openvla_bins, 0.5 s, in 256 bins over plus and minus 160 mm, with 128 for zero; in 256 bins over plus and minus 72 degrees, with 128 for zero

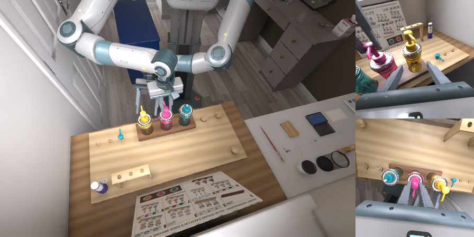R -54 -47 736, -5 50 87, -96 22 -18, 24. L -159 -31 826, -9 99 4, -100 -9 0, 82. Base. Camera 1656, 5 -49 -87

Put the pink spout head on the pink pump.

128 130 133 128 127 128 0 128 127 128 128 128 128 163 128 128 128
